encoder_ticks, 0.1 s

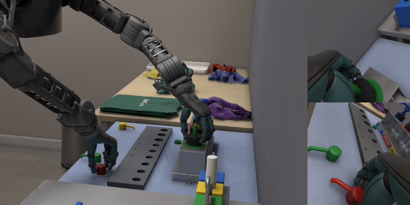R joints 44 66 -101 115 31 -19 17, 317 -191 22, 0 0 -100, 50 87 0, 43, tips 15 18 124, 24 76 125, 6 76 126, -10 40 66. L joints 62 -1 -88 60 35 -53 54, 599 -134 127, 0 0 -100, -93 37 0, 42, tips 15 -18 124, 24 -74 125, 5 -74 125, -10 -43 56. Torso joints 461. Base. Camera 712 -1510 559, -17 96 -23, 98 19 4
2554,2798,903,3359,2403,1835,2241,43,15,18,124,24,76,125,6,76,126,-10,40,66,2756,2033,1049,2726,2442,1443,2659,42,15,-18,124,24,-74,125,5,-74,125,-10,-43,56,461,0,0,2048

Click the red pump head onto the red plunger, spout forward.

2555,2800,903,3361,2404,1834,2240,43,15,17,124,24,76,125,6,76,126,-10,41,66,2772,2060,1043,2712,2613,1554,2366,27,19,-61,107,21,-51,118,5,-52,116,-10,-43,56,461,0,0,2048
